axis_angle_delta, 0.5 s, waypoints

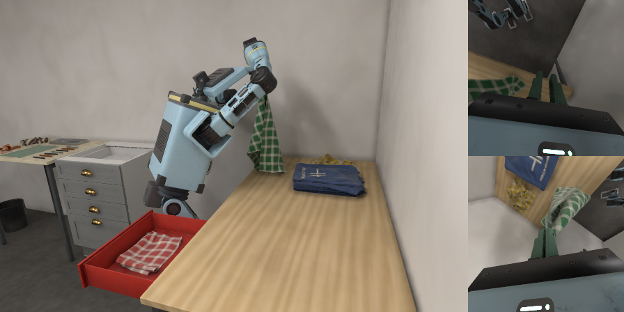R 434 -84 1362, 35 1 -94, -94 0 -35, 2. L 361 224 1085, 1 0 -100, 56 83 0, 15. Base. Camera -365 -1518 1448, 37 88 -29, 92 -40 -5

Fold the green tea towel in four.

right position: 0.0 0.0 0.0; gripper: 0.0
left position: 0.0 0.0 0.0
base: 0.0 0.0 0.0
